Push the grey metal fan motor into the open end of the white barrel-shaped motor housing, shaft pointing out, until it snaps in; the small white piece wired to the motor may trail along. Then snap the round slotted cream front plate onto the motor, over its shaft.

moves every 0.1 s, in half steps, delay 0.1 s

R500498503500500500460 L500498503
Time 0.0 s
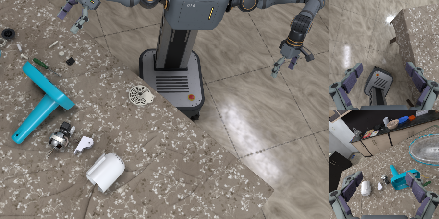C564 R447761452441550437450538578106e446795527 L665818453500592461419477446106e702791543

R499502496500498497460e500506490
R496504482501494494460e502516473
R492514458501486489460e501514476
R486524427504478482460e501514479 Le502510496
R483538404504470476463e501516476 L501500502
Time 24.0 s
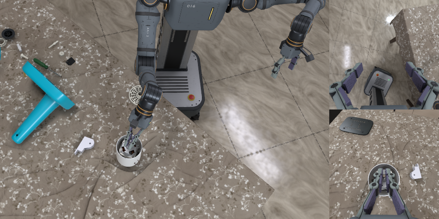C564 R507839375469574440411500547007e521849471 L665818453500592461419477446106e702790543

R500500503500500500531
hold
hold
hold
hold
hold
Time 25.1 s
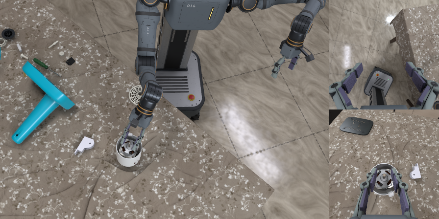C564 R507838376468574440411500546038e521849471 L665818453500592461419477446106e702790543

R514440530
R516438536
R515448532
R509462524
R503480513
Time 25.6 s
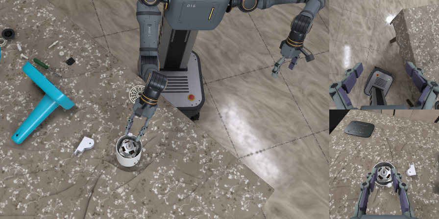C564 R511826382469574440411500546038e524846469 L665818453500592461419477446106e702790543

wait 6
R498500501
hold
hold
R498494501 L498496504e500502497
R498486501e502486499 L498486504e500492497
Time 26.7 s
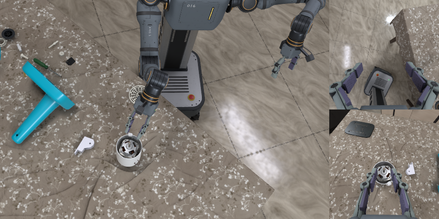C564 R511825382468574440411500547038e525845469 L665818453500592461419477446106e702790543

R498472501e502472499 L500472503e502476499
R498456501e500458500 L501456504e500458500
R497442502e500446497 L499442506e493420513
R497434502e501438494 L498434504e483386524
R497434502e501438494 L498434504e483390521
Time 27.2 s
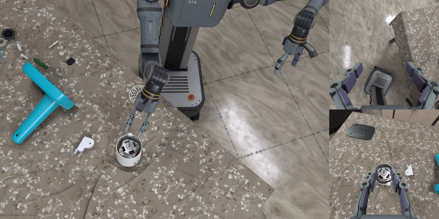C564 R511817382468574440411500547038e525838469 L665810453500592461419477446106e702784544

R497440502e500442497 L498438504e492418509
R498444501e500446500 L497444502e498442501
R500444503e500444500 L501444502e498440501
R500444503e500446500 L500446503e500442500
R498446504e500446500 L498446504e502448499
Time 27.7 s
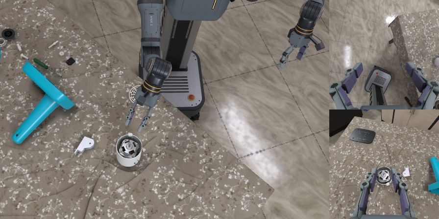C564 R511804382468574440411500547038e525826468 L665797453500592461419477446106e700765546

R497444502e500446500 L498444504e498442501
R498446501e500446500 L498446504e500444500
R498444501e502446499 L500446503e498440501
R498448501e500448500 L498448504e500452497
R497454502e500452503 L500454503e510486484
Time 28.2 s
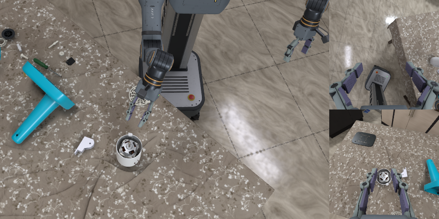C564 R511793382468574440411500547038e525814468 L665786453500592461419477446106e700754546

R497468502e499464506 L498468504e516516475
Le512520480
hold
hold
hold
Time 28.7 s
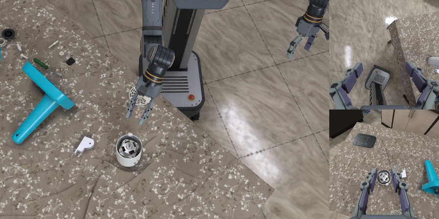C564 R511788382468574440411500547038e525807469 L665781453500592461419477446106e702754543

R497510505498500501514
R495528507498498501500
R490560510498494504500 L501498504
R485586517498492507500
R484610531496490508500
